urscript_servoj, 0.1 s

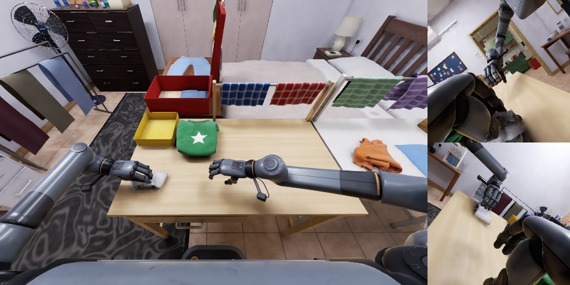R joints 41 71 -81 117 -49 8 103, 397 -25 851, 10 35 -93, 29 88 37, 49, tips 16 14 123, 27 80 125, 6 80 125, -16 80 121. L joints -2 55 -4 92 128 -88 -93, 401 283 828, -3 -60 -80, 1 80 -60, 0, tips 17 -44 120, 25 -59 125, 6 -59 125, -13 -53 121. Torso joints 650. Base. Head 0 50. Camera 127 0 1400, 64 0 -77, 0 -100 0
servoj([0.7099, 1.2425, -1.4136, 2.0505, -0.8585, 0.1423, 1.7985]) # right
rq_move(124) # right
set_thumb([0.016, 0.014, 0.123]) # right
set_index([0.027, 0.080, 0.125]) # right
set_middle([0.006, 0.080, 0.125]) # right
set_ring([-0.016, 0.080, 0.121]) # right
servoj([-0.0413, 0.9592, -0.0720, 1.6052, 2.2406, -1.5274, -1.6224]) # left
rq_move(255) # left
set_thumb([0.017, -0.044, 0.120]) # left
set_index([0.025, -0.059, 0.125]) # left
set_middle([0.006, -0.059, 0.125]) # left
set_ring([-0.013, -0.053, 0.121]) # left
set_torso([0.650])
set_base([0.000, 0.000, 0.0000])
set_head([-0.0005, 0.8724])

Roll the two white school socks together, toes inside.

servoj([0.7119, 1.2440, -1.4146, 2.0521, -0.8585, 0.1419, 1.8000]) # right
rq_move(123) # right
set_thumb([0.016, 0.015, 0.123]) # right
set_index([0.026, 0.080, 0.125]) # right
set_ring([-0.015, 0.079, 0.121]) # right
servoj([-0.0493, 1.0241, -0.0949, 1.7001, 2.1671, -1.4588, -1.5541]) # left
rq_move(242) # left
set_thumb([0.017, -0.034, 0.123]) # left
set_index([0.025, -0.059, 0.124]) # left
set_middle([0.006, -0.060, 0.125]) # left
set_ring([-0.014, -0.060, 0.121]) # left
